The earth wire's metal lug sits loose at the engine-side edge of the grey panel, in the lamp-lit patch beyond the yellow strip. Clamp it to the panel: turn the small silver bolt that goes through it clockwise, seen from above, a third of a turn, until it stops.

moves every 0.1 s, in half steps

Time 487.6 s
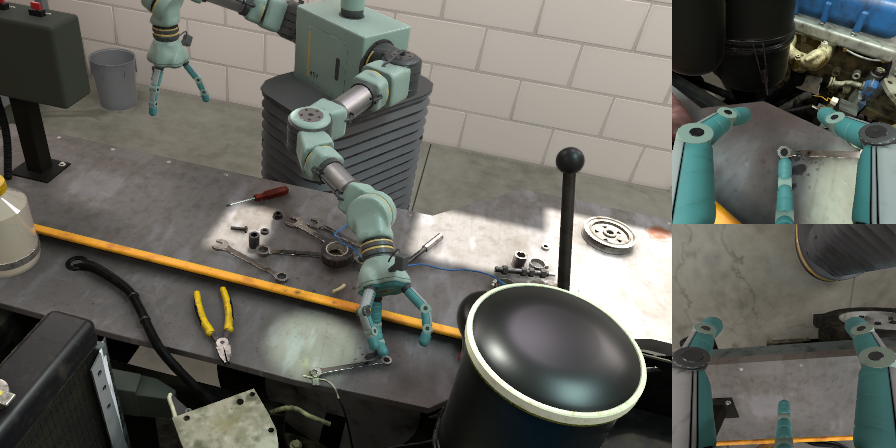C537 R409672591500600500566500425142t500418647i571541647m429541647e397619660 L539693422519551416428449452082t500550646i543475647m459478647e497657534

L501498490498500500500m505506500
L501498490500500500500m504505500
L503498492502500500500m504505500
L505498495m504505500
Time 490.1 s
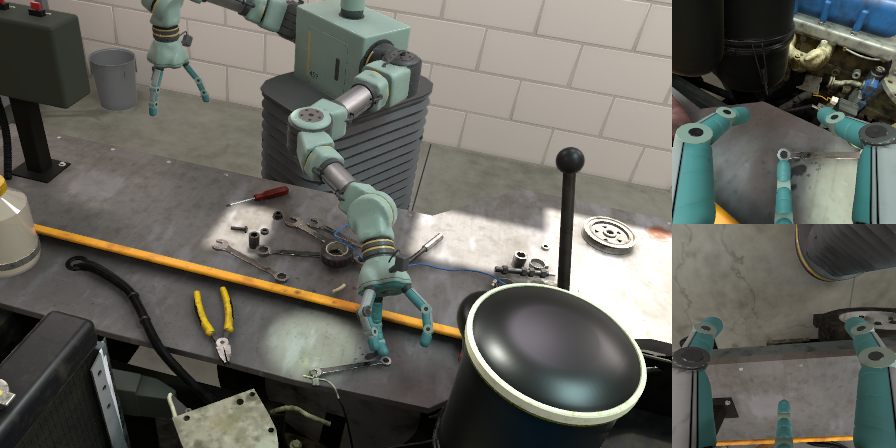C537 R409672591500600500566500425142t500418647i571541647m429541647e397618660 L539693422519552416428449453085t500550646i544474647m457475646e497657534

Lm504500501
hold
Lm504500501
L506498499496498499500m503500500
L507498495494496497500m503500500
L509500491489496495500
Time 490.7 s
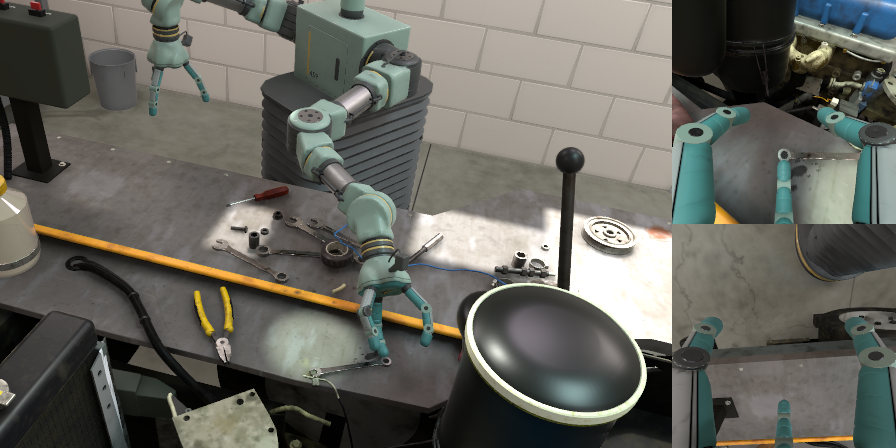C537 R409672591500600500566500425142t500418647i571541647m429541647e397618660 L540693422520550416428449453085t500550646i544474647m456475646e497657534

L508504485485500496500
L511508478483502496500
L514514470481502496500
L517518461481500494500m506503501
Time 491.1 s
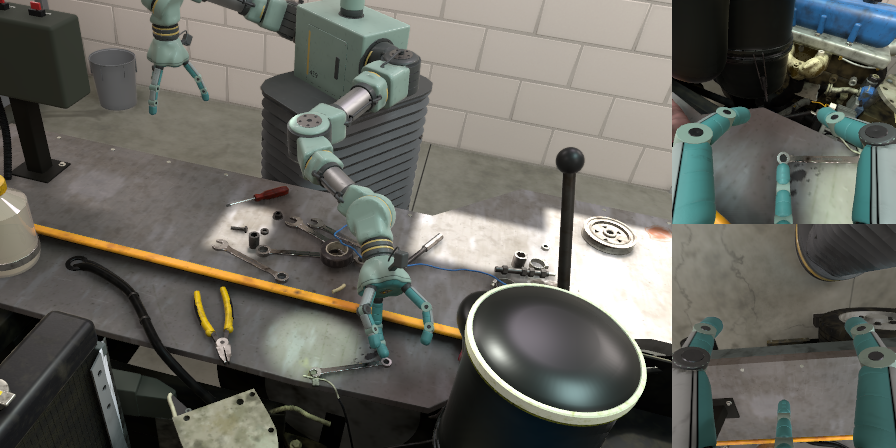C537 R409671592500600500566499425142t500418647i571541647m429541647e397619660 L540692421519545413427447456089t500550646i544474647m452471645e498661534

L519524457479498495500m508504502
L520530451479498493500m510506502
L521536447475498493500m512507503
L524538438475502493500m513509504
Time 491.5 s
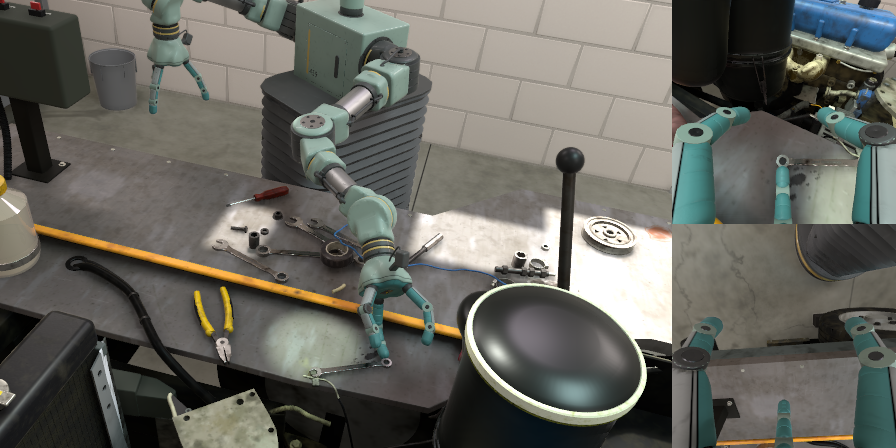C537 R409671593500600499566499425142t500418647i571541647m429541647e398619659 L540691421519544412427446458091t500550646i544474647m450469644e500663533

R504500487 L505512489502500500500t500501500m514510504e494496503
L503514494m515513505e487492508
Lm514513504e483500510
Lm512510502
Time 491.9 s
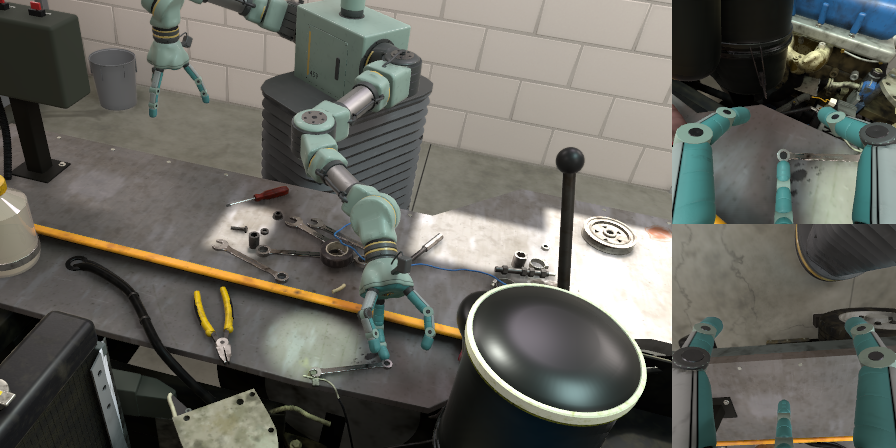C537 R409672590500600500567500425142t500418647i571541647m429541647e398619659 L540693421517551416428449454087t500551646i544474647m456474647e499658533

L505500491m511509501
R503496504 L505500491
R502496502 L503500492
R504498499 L503500494m511510500
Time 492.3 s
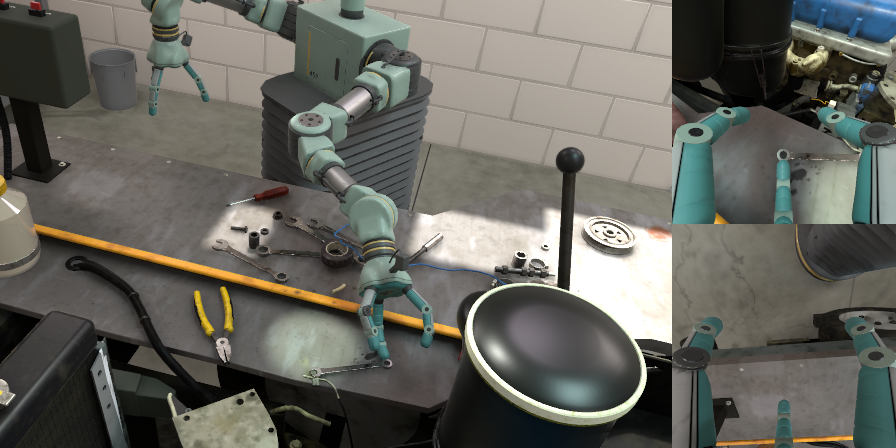C537 R409672592500600500566500425142t500418647i571541647m429541647e397619660 L540693421518548414427448456087t500551646i544474647m456473648e498660534

R504498497
L505498495m511510499
L505498495m510510499
L504498497
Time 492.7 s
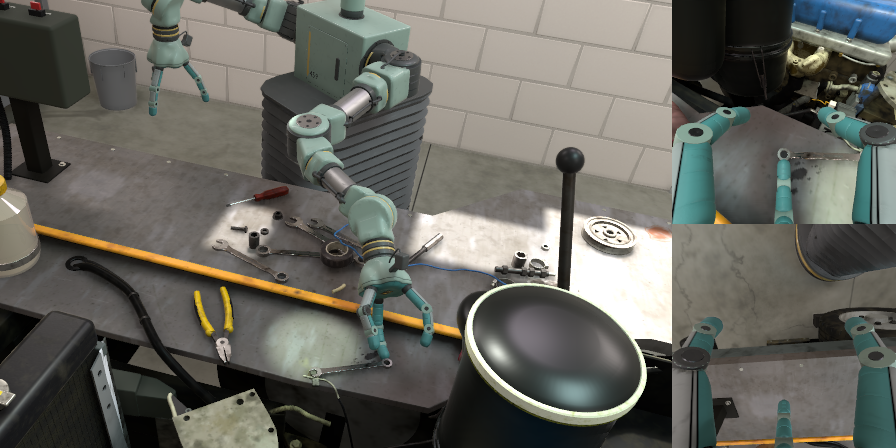C537 R409672591500600500566500425142t500418647i571541647m429541647e397619660 L540693422518547414427448456086t500551646i544474647m457475648e497661535

L504496497m509509499
R502498502 L502496500m509508498
hold
L503496496m508507498
